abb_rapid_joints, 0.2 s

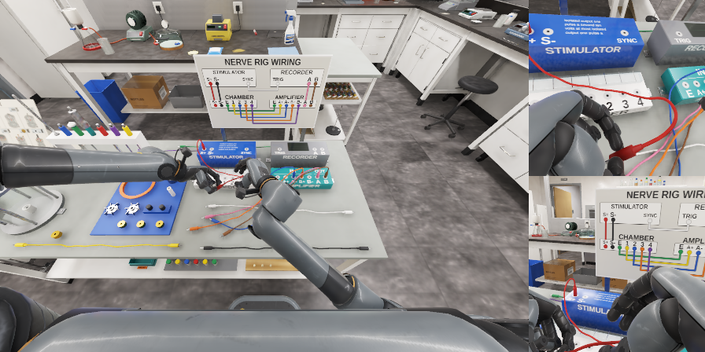R joints 3 13 -49 120 -17 -53 71, 488 82 196, 26 61 -75, 96 -7 28, 27, tips 17 25 123, 25 69 125, 6 69 124, -13 40 67. L joints 80 81 -108 118 104 -22 59, 488 165 123, -38 -64 -66, -87 1 50, 0, tips 17 -34 107, 25 -55 109, 6 -45 64, -14 -42 57. Torso joints 715. Base. Head 0 52. Camera 125 -1 663, 62 0 -79, 0 -100 0
T_ROB_R: MoveAbsJ [3.2,12.6,-48.9,120.2,-17.0,-53.4,71.1], vmax, fine, tool0;
T_ROB_R: g_MoveTo 27.5;
T_ROB_R: Set_thumb [17.0,24.6,123.2];
T_ROB_R: Set_index [25.5,68.7,124.9];
T_ROB_R: Set_middle [5.6,68.5,124.5];
T_ROB_R: Set_ring [-13.1,40.2,67.0];
T_ROB_L: MoveAbsJ [80.1,80.8,-108.0,118.4,103.9,-22.3,59.0], vmax, fine, tool0;
T_ROB_L: g_MoveTo 0.0;
T_ROB_L: Set_thumb [16.6,-33.7,107.4];
T_ROB_L: Set_index [24.7,-55.4,109.2];
T_ROB_L: Set_middle [5.6,-45.1,63.8];
T_ROB_L: Set_ring [-13.5,-42.4,56.6];
Set_torso [714.7];
Set_base [0.0,0.0,0.0];
Set_head [0.0,51.9];

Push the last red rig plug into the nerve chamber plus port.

T_ROB_R: MoveAbsJ [7.4,12.1,-53.3,114.6,-20.4,-52.2,77.9], vmax, fine, tool0;
T_ROB_R: g_MoveTo 27.6;
T_ROB_R: Set_thumb [16.6,24.4,123.3];
T_ROB_R: Set_index [25.5,68.4,124.5];
T_ROB_R: Set_middle [5.6,69.0,124.1];
T_ROB_R: Set_ring [-13.1,40.2,66.7];
T_ROB_L: MoveAbsJ [78.1,80.6,-104.4,116.9,112.7,-24.8,54.6], vmax, fine, tool0;
T_ROB_L: g_MoveTo 0.2;
T_ROB_L: Set_thumb [18.9,-43.5,103.2];
T_ROB_L: Set_index [23.7,-45.4,102.8];
T_ROB_L: Set_middle [5.6,-45.1,63.7];
T_ROB_L: Set_ring [-13.3,-41.6,57.1];
